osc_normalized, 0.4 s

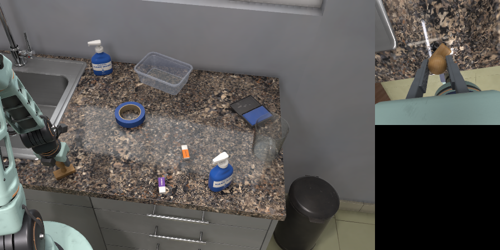R 389 60 48, 24 0 -97, 0 -100 0, 32. Camera -276 -408 1049, 66 6 -75, 12 -99 2

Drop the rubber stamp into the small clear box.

[0.191, -0.103, 0.176, -0.014, -0.029, 0.008, 0.45]
